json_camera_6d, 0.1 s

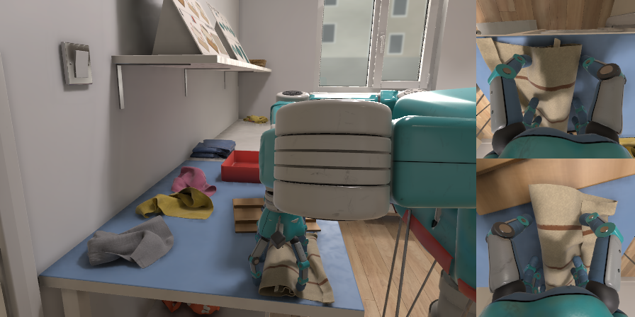R 97 170 737, -1 97 24, 57 20 -80, 92, tips 0 -52 123, 53 0 123, 0 53 124, -53 0 123. L 78 208 620, 0 97 24, -82 14 -55, 92, tips 0 52 123, 53 0 124, 0 -53 123, -53 0 123. Base. Camera 371, 0 -97 -24
{"right": {"position": [0.097, 0.170, 0.737], "rotation": [0.824, -0.124, 0.552, 0.566, 0.202, -0.799], "gripper": 0.092, "thumb": [0.000, -0.052, 0.123], "index": [0.053, 0.000, 0.123], "middle": [0.000, 0.053, 0.124], "ring": [-0.053, 0.000, 0.123]}, "left": {"position": [0.078, 0.208, 0.620], "rotation": [0.568, 0.200, -0.798, -0.823, 0.139, -0.551], "gripper": 0.092, "thumb": [0.000, 0.052, 0.123], "index": [0.053, 0.000, 0.124], "middle": [0.000, -0.053, 0.123], "ring": [-0.053, 0.000, 0.123]}, "base": [0.000, 0.000, 0.000]}

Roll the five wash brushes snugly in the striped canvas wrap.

{"right": {"position": [0.095, 0.170, 0.737], "rotation": [0.824, -0.125, 0.552, 0.566, 0.202, -0.799], "gripper": 0.087, "thumb": [0.000, -0.050, 0.123], "index": [0.050, 0.000, 0.123], "middle": [0.000, 0.049, 0.124], "ring": [-0.049, 0.000, 0.123]}, "left": {"position": [0.077, 0.208, 0.622], "rotation": [0.568, 0.200, -0.798, -0.823, 0.140, -0.551], "gripper": 0.088, "thumb": [0.000, 0.049, 0.123], "index": [0.049, 0.000, 0.124], "middle": [0.000, -0.049, 0.123], "ring": [-0.049, 0.000, 0.123]}, "base": [0.000, 0.000, 0.000]}
